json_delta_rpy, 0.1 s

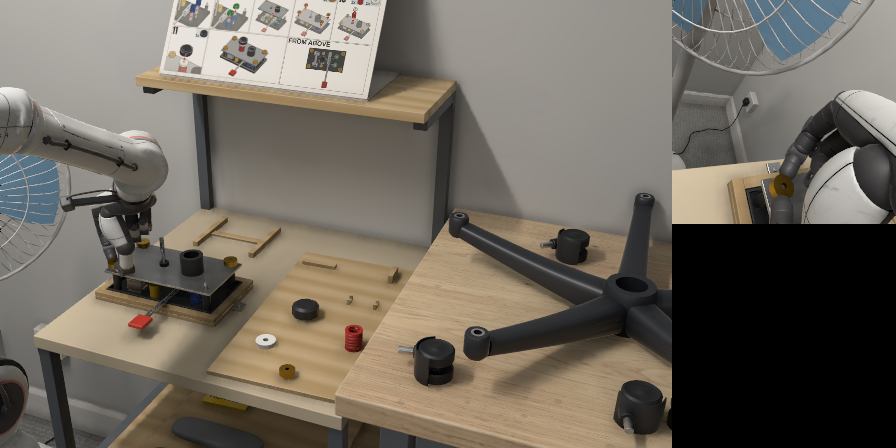R 515 140 57, 2 3 -100, 59 81 4, 9, tips 22 43 155, 26 84 157, 9 63 99, -14 58 89, -31 57 80. Base. Camera -494 -786 785, 81 39 -44, 43 -90 1

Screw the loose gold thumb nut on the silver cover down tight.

{"arm": {"grip": 0.10, "thumb": {"thumb_x": -0.7, "thumb_y": -3.4, "thumb_z": 0.1}, "index": {"index_x": -0.2, "index_y": 3.2, "index_z": 0.2}}}
